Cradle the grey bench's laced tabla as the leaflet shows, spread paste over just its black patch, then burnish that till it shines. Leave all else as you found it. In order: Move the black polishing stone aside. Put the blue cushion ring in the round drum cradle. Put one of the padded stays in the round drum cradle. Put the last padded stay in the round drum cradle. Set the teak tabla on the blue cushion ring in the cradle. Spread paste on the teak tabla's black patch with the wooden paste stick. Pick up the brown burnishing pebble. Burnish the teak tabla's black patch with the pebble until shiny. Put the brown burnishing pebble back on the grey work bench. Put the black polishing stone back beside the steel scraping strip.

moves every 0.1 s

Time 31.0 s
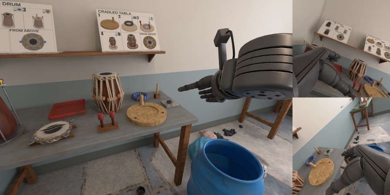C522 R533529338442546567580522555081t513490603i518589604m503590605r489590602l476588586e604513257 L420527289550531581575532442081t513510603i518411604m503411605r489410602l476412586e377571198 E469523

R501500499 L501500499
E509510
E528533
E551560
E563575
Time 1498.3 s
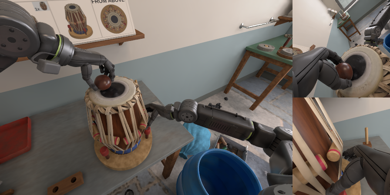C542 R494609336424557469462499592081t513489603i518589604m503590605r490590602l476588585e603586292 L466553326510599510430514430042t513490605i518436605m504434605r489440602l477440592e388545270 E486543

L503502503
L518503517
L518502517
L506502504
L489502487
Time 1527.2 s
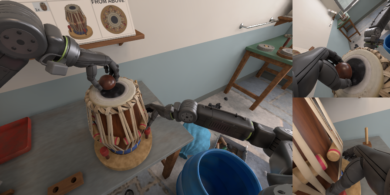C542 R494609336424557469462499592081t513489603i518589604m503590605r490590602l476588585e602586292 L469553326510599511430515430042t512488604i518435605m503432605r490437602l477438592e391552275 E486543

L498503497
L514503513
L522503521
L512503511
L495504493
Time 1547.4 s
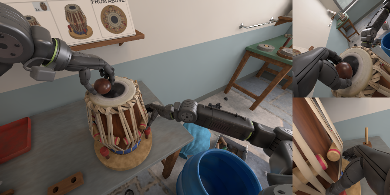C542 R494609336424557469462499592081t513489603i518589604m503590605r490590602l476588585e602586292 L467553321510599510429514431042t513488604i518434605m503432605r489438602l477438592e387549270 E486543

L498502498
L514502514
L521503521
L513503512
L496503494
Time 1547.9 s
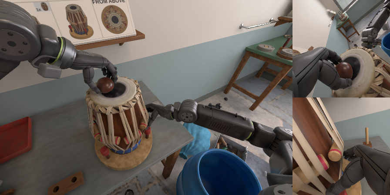C542 R494609336424557469462499593081t513489603i518590604m503590605r490590602l476588585e603586293 L470553324510599510429514431042t514488604i517434605m503433605r489439602l477438592e390549273 E486543

L485502484
L484502483t500467490i500519496m501512497
L494503493
L509502508
L515502515
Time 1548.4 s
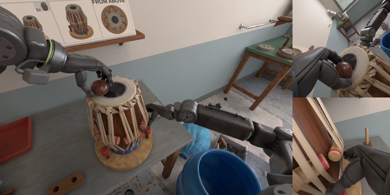C542 R494609336424557469462499593081t513489603i518590604m503590605r490590602l476588585e603586293 L467553321510599510429514431042t514488604i519434605m503432605r489438602l477438592e388549270 E486543

L512503511
L504503503
hold
L499502498
hold
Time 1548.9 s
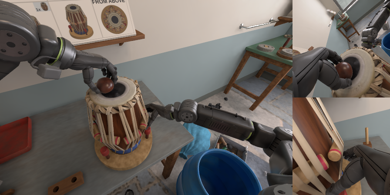C542 R494609336424557469462499592081t513489603i518589604m503590605r490590602l476588585e603586293 L469553324510599510429514431042t514488604i519434605m503432605r489438602l477438592e390549273 E486543

hold
L494503493
L485503484500499500500
L484503483
L494503493
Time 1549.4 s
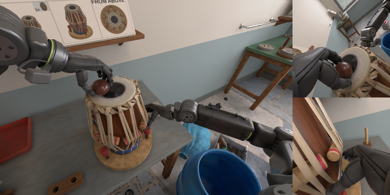C542 R494609336424557469462499592081t513489603i518589604m503590605r490590602l476588585e603586292 L466553320510599510430514430042t513488604i519434605m503432605r489438602l477438592e387549269 E486543

L508503508
L520503520
hold
L502503500
L486503485
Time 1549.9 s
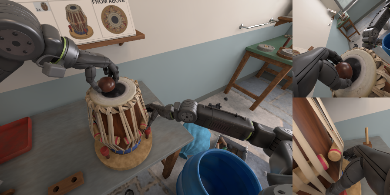C542 R494609336424557469462499592081t513489603i518590604m503590605r490590602l476588585e603586293 L470553324510599510430514430042t513488604i519434605m503432605r489438602l477438592e390549274 E486543

L479503478
L486503486
L503503503
L514503514
L516503516
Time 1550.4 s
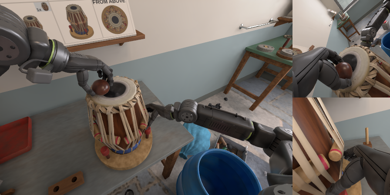C542 R494609336424557469462499593081t513489603i518590604m503590605r490590602l476588585e603586293 L468553322510599510430514430042t513488604i519435605m504432605r489438602l477438592e389550272 E486543

L506503505
L491503490
L485503484
L488503488
L501503500
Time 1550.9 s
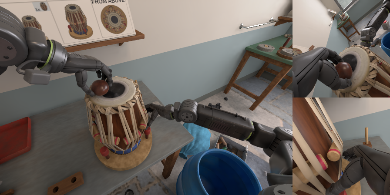C542 R494609336424557469462499592081t513489603i518589604m503590605r490590602l476588585e603586293 L466553320510599511430514430042t513488604i519434605m504432605r489438602l477438592e387550270 E486543

L515503514
L516503515
L506503505
L491503490
L478503478
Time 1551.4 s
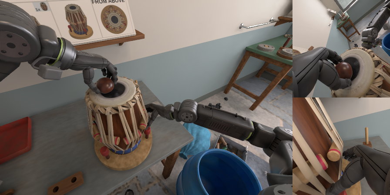C542 R494609336424557469462499592081t513489603i518589604m503590605r490590602l476588585e602586292 L469553323510599510430514430042t513488604i519434605m504432605r489438602l477438592e389550272 E486543

L482503482
L498503498
L514503513
L521503520499500500500
L513503512
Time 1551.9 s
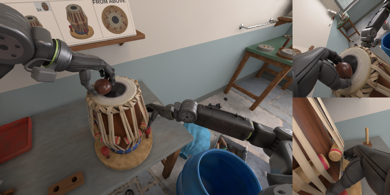C542 R494609336424557469462499593081t513489603i518590604m503590605r490590602l476588585e603586293 L469553323510599510430514430042t512488604i519435605m504432605r489438602l477438592e390550273 E486543

L496503495t503467490i498518496m500512498r501505499
L485503484
L483503483
L493503493
L509503508
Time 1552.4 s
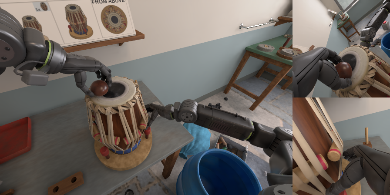C542 R494609336424557469462499592081t513489603i518589604m503590605r490590602l476588585e603586293 L466553320510599510430515430042t514487604i518434605m503432605r489438602l477438592e387551270 E486543

L515503515
L512503511
L499503498
L485503484
L483503483
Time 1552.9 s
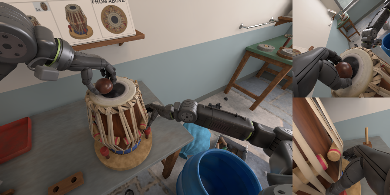C542 R494609336424557469462499592081t513489603i518589604m503590605r490590602l476588585e602586292 L468553322510599510430514430042t514488604i518434605m503432605r489438602l477438592e389551272 E486543

L493503492
L508503507
L521503520
L518503517
L502503500t500467490
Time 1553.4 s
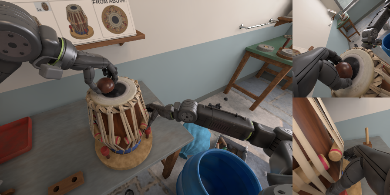C542 R494609336424557469462499593081t513489603i518590604m503590605r490590602l476588585e603586293 L470553324510599510430514430042t515488604i518434605m503433605r489439602l477438592e392550275 E486543

L486503485
L478503478
L486503486
L503503502
L514503514
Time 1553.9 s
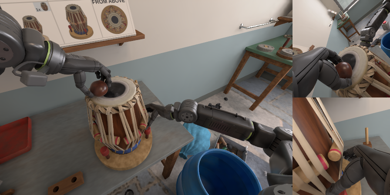C542 R494609336424557469462499592081t513489603i518590604m503590605r490590602l476588585e603586293 L466553320510599510430515430042t514488604i518434605m503432605r489438602l477438592e388551271 E486543

L516503515
L506503505t499467490
L491503490
L485503484
L489503488
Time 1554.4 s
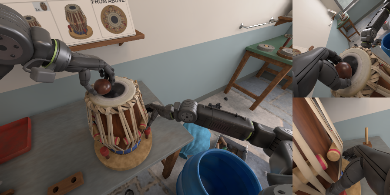C542 R494609336424557469462499592081t513489603i518589604m503590605r490590602l476588585e602586292 L467553321510599510430514430042t512488604i518434605m503432605r489437602l477438592e388551271 E486543

L501503500
L514503514
L516503515
L507503506
L492503490
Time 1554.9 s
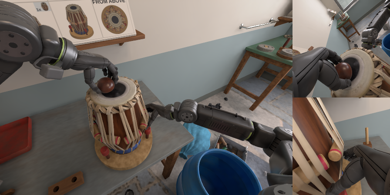C542 R494609336424557469462499593081t513489603i518590604m503590605r490590602l476588585e603586293 L470553324510599510430514430042t512488604i518435605m503432605r489438602l477438592e391551274 E486543

L479503478
hold
L497503498
L514503514t503467490
L521503521
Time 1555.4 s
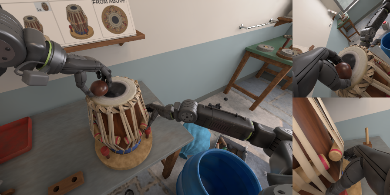C542 R494609336424557469462499593081t513489603i518590604m503590605r490590602l476588585e603586293 L466553320511599510430515430042t511488604i518435605m503432605r489437602l477438592e389552272 E486543

L515503513
L500503498
L490503489
hold
L494503493
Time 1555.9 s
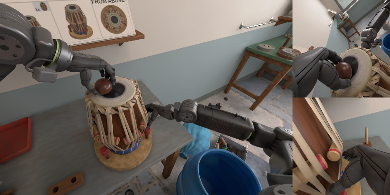C542 R494609336424557469462499592081t513489603i518589604m503590605r490590602l476588585e603586292 L468553321510599510430515430042t512488604i518434605m503432605r489437602l477438592e389552272 E486543

hold
hold
hold
L498502498
Re499500501 L498500498t502475494i499514498m500510498r501504499e498495497
Lt501491499i500505500m500503500r500501500
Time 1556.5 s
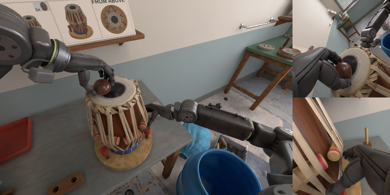C542 R494609336424557469462499592081t513489603i518589604m503590605r490590602l476588585e603586292 L468553321510599510430514430042t513488604i518434605m503432605r489437602l477438592e389551272 E486543

Lt500501500i500499500m500499500r500499500l500499500
Lt499501500i500499500m500499500r500498500l500498500
Lt499502500i500499500m500498500r500498500l500497500
Lt499502500i500498500m500498500r500498500l500497500
Lt500506500i500495500m500495500r500493500l500493500
Lt500506500i500493500m500494500r500492500l500490500
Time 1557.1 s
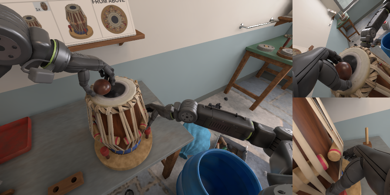C542 R494609336424557469462499592081t513489603i518589604m503590605r490590602l476588585e603586293 L468554321510599510430514430050t512492604i518430605m503428606r489433602l477434592e388550271 E486543

Lt500504500i500495500m501496500
Li500499500m501500500
Lm500503500l500499500
Lt500499501
hold
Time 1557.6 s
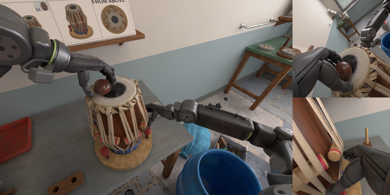C542 R494609336424557469462499592081t513489603i518589604m503590605r490590602l476588585e603586293 L468554321510599510430514430057t512496604i518426606m503426606r489427602l476425592e388550271 E486543

hold
L501499500
L501498501e499495499
Le500492499
hold
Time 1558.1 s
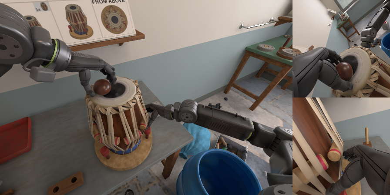C542 R494609336424557469462499592081t513489603i518589604m503590605r490590602l476588585e603586292 L468553321510599510430514430055t512495605i518426606m503427606r489427602l476425592e388549271 E486543

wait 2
L500499499
Lt500498500i500504500m500505500r500505500l500504500
hold
Li500504500m500505500r500505500
Lt500498500i500505500m500506500r500505500l500503499
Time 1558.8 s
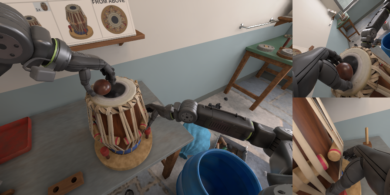C542 R494609336424557469462499592081t513489603i518589604m503590605r490590602l476588585e603586293 L468553321510599510430514430050t512493605i518430606m503431606r489431602l477430592e388548271 E486543

Li500505500m500506500r500505500l500504500
Li500505500m500501500r500505500l500504500
Lt500503499i500505500r500505500l500505500
Li500506500r500505500l500505500
Lt501495500i499503500m501504499l500505500
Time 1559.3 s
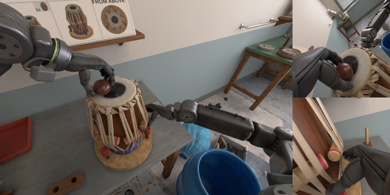C542 R494609336424557469462499592081t513489603i518589604m503590605r490590602l476588585e603586292 L468553321510599510430514430048t512495604i518436606m503433606r489439602l477436592e388548271 E486543

Lt501481498i499509498m501507498
Lt502468494i499514496m501510497
Lt502467493i500517495m500510497
Lt502466492i500520495m500513497r501505499l500502500
Lm500514497l500504500
hold
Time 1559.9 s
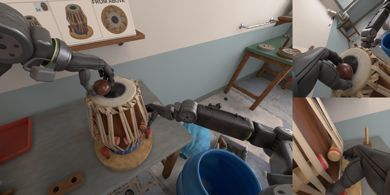C542 R494609336424557469462499592081t513489603i518589604m503590605r490590602l476588585e603586292 L468553321510599510430514430042t513492605i519438605m503436605r489441602l476442592e388548271 E486543

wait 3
L499501498
L499502498500501501500
hold
L501503500
L510503508
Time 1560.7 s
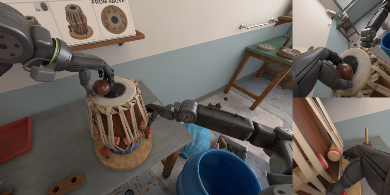C542 R494609336424557469462499592081t513489603i518589604m503590605r490590602l476588585e603586293 L468553321509599510429514431042t513492605i519439605m503436606r489441602l476443592e388548271 E486543

L517502514
L509503506t501465491i498517495m500512497r500504499
L494503492
L482502481
L480502480
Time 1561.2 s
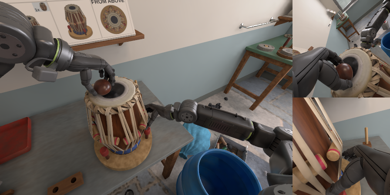C542 R494609336424557469462499592081t513489603i518589604m503590605r490590602l476588585e602586292 L468553321509599510429514431042t513491604i517438605m502436606r489441602l476443592e388548271 E486543

L494502494
L510502509500500500500
L517502516
L513503512
L499503497t500466491i500519495
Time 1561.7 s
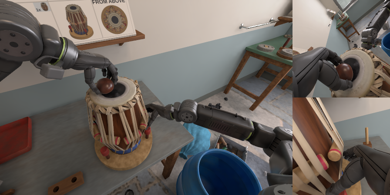C542 R494609336424557469462499593081t513489603i518590604m503590605r490590602l476588585e603586293 L470553324509599510429514431042t513492604i517438605m502436606r489442602l476443592e391548274 E486543

L486503485
L486502485
L493502493
L508502507
L518503516
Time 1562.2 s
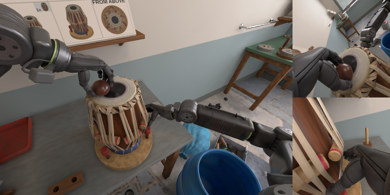C542 R494609336424557469462499593081t513489603i518590604m503590605r490590602l476588585e603586293 L469553322510599510429514431042t512492604i518439605m503436606r489442602l476443592e389549271 E486543

L513503511
L500503498
L484502484t500465491i499516495
L478502478
L489502489
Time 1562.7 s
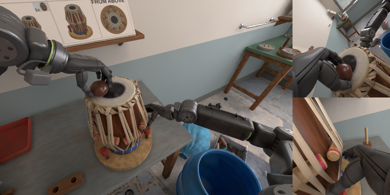C542 R494609336424557469462499592081t513489603i518589604m503590605r490590602l476588585e602586292 L467553320510599510429514431042t511492604i518439605m503436606r489441602l476443592e387549270 E486543

L507502506
L519502518
L520503518
L505502503
L489502488t503465492m501513496
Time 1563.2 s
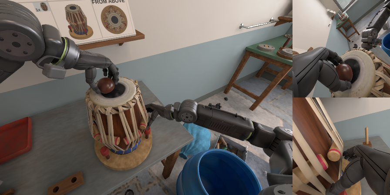C542 R494609336424557469462499592081t513489603i518590604m503590605r490590602l476588585e603586293 L471553324509599510429514431042t510492604i518439605m503436606r489441602l476443592e391549274 E486543

L483503482
L487503486
L501502501
L514502513
hold
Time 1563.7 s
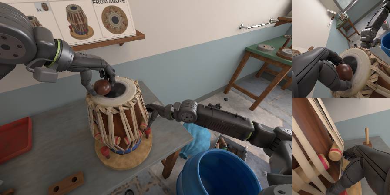C542 R494609336424557469462499593081t513489603i518590604m503590605r490590602l476588585e603586293 L470553323510599510429514431042t511492604i518439605m503436605r489441602l476443592e390550273 E486543

L508503507
L502503500
Lt504465492m501512497
hold
hold
L500499499
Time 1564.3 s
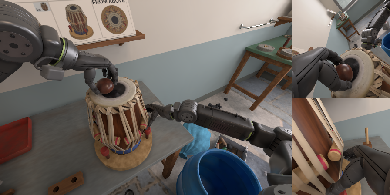C542 R494609336424557469462499592081t513489603i518589604m503590605r490590602l476588585e603586293 L470553323509599510429514431042t511492604i518439605m504436605r489441602l476443592e391549274 E486543

L500494499e500492499
L500487499e500481497
L498479499500499500500e498474494
L488477498501497499500e492471485
L475480497501494499500e484473474
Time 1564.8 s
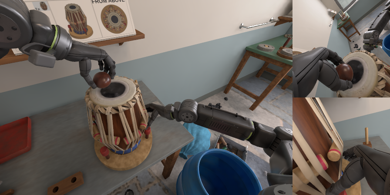C542 R494609336424557469462499592081t513489603i518589604m503590605r490590602l476588585e603586292 L468547323509599510431514429042t512492604i519439605m504436605r489442602l476443592e390542271 E486543

L460487497501491499500e477478463
L450493497501489499500e475490460
L446497497501487499500e476500461
L445499497501487499500
L447499497501487499500
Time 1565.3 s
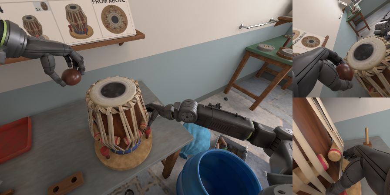C542 R494609336424557469462499592081t513489603i518589604m503590605r490590602l476588585e603586293 L447545322509599513444516419042t513492604i519439605m504436605r489442602l476443592e380538255 E486543

L451500497501489499500
L461499498501491500500
L472500498500493500500
L485499499
hold
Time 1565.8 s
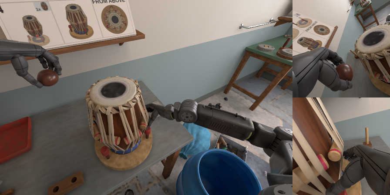C542 R494609336424557469462499592081t513489603i518589604m503590605r490590602l476588585e603586293 L433545322509598515454517413042t513492604i519439605m504436605r489442602l476443592e375541245 E486543

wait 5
L501499499
hold
hold
L509499498500502500500
L518499498500503501500
L532499498500506501500
